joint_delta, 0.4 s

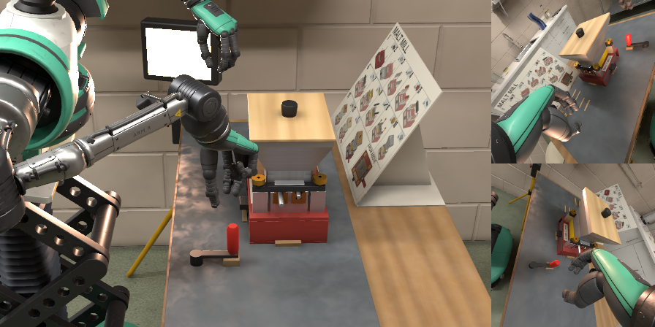R joints -21 89 38 132 101 -66 -21, 388 -249 201, 1 -14 -99, 50 86 -12, 40, tips 15 19 124, 24 74 126, 7 74 125, -10 40 66, -21 39 60. L joints 66 101 -46 140 99 -56 7, 377 244 236, -1 -1 -100, -82 57 0, 20, tips 15 -29 124, 23 -65 125, 6 -64 125, -10 -41 66, -21 -39 59. Torso joints 214. Base. Camera 386 -1327 858, 3 87 -49, 100 -3 0

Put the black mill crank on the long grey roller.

R678376230527477464301499t500500500i500500500m499500500r500500500l500500500 L500499500500499500500501t500500500i500500500r500500499l500500500 B500500500
